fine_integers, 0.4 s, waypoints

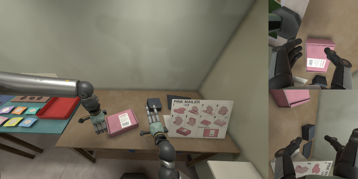R 460 -116 180, 91 8 -42, 40 16 90, 65, tips 0 -42 145, 23 103 129, 0 40 147, -23 102 129. L 427 215 164, 0 0 -100, 93 38 0, 64, tips 0 42 145, 23 -40 147, 0 -40 147, -23 -41 147. Base. Head 0 41. Camera 138 1 731, 75 0 -66, 0 -100 0
46044,-11649,17982,13390,16683,9560,6491,0,-4239,14513,2303,10259,12922,0,4022,14691,-2303,10242,12909,42715,21485,16399,-17551,-26053,32,6428,0,4186,14500,2303,-4024,14660,0,-4012,14663,-2303,-4071,14677,0,0,0,-1,7221

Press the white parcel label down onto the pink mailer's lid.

46024,-11531,18008,13391,16682,9550,6520,0,-4285,14515,2303,10251,12930,0,4059,14693,-2303,10244,12899,41353,26572,17163,-17512,-26011,-2,6503,0,4254,14501,2303,-4061,14662,0,-4058,14665,-2303,-4117,14679,6,-7,0,-2,7238
